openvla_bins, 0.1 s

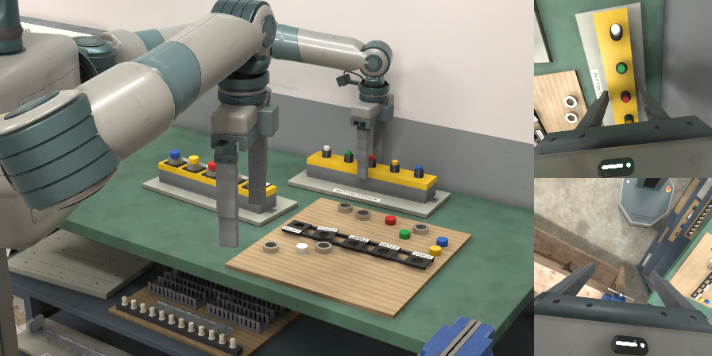R -31 51 1211, 0 92 38, 25 -37 89, 128. L 238 -23 2057, 0 92 38, 54 -32 78, 68. Base. Camera 820, 0 -92 -38

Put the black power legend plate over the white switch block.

128 128 128 128 128 128 255 128 119 124 128 128 128 134 128 128 128
